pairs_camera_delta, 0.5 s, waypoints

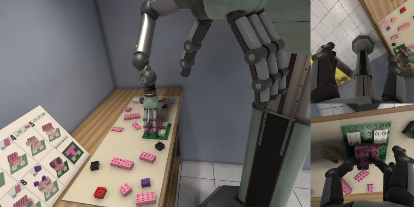R -6 89 903, 11 89 44, -24 46 -86, 24, tips 0 -22 144, 23 79 145, 0 20 146, -23 78 145. L 102 -42 275, 12 88 46, -60 -31 73, 126, tips 0 76 145, 23 -74 147, 0 -74 147, -23 -74 147. Base. Camera 555, -11 -88 -46

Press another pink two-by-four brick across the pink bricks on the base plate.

R: position x=+2 y=+14 z=+7 grip=-14 thumb thumb_x=+0 thumb_y=+30 thumb_z=-15 index index_x=+0 index_y=+0 index_z=+0 middle middle_x=+0 middle_y=-45 middle_z=-28 ring ring_x=+0 ring_y=+0 ring_z=+0 | L: position x=+0 y=+1 z=+0 | base forward=+0 left=+0 turn_left=+0.0
